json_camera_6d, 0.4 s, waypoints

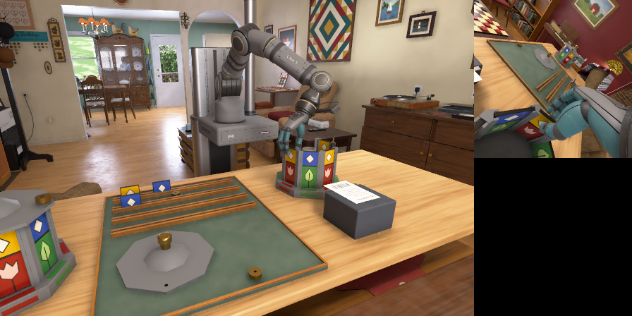R 164 -24 837, 0 96 28, -89 13 -44, 20, tips 13 22 105, 18 56 106, 3 55 105. Base. Camera 381, -2 -95 -32
{"arm": {"position": [0.164, -0.024, 0.837], "rotation": [0.454, 0.251, -0.855, -0.891, 0.129, -0.435], "gripper": 0.020, "thumb": [0.013, 0.022, 0.105], "index": [0.018, 0.056, 0.106], "middle": [0.003, 0.055, 0.105]}, "base": [0.000, 0.000, 0.000]}

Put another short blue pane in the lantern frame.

{"arm": {"position": [0.157, -0.067, 0.823], "rotation": [0.477, 0.247, -0.843, -0.879, 0.135, -0.458], "gripper": 0.019, "thumb": [0.013, 0.024, 0.105], "index": [0.018, 0.055, 0.106], "middle": [0.003, 0.055, 0.105]}, "base": [0.000, 0.000, 0.000]}
